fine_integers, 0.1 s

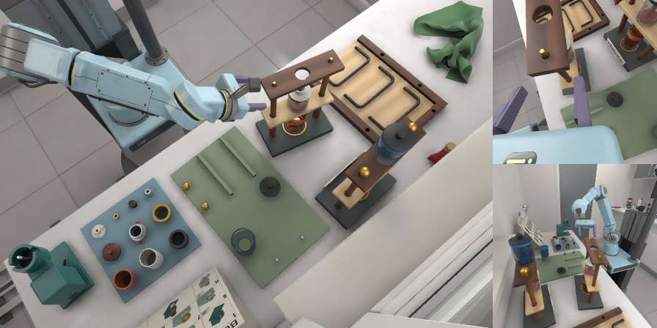R 506 235 307, 21 79 -58, 97 -24 2, 72. Base. Camera 853 -21 1055, -31 18 -93, 61 79 -5
50631,23538,30682,-18711,-14781,-9845,7200,0,0,0

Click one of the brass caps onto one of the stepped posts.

49603,19091,29602,-19020,-14517,-9870,7200,3,8,0
